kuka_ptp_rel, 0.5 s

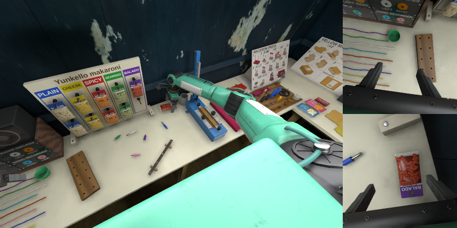R joints 54 33 -60 60 69 -77 -63, 717 -295 59, 2 16 -99, 99 -13 0, 110. L joints 103 86 -119 130 64 -64 -130, 472 419 233, 34 0 -94, 0 -100 0, 73. Torso joints 701. Base. Camera 136 -20 747, 57 -28 -78, -43 -90 1

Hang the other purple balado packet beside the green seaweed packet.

R: PTP_REL {A1 -1.08, A2 -3.08, A3 -0.17, A4 -5.14, A5 -1.13, A6 2.83, A7 -0.77}
R: GRIP(110.0)
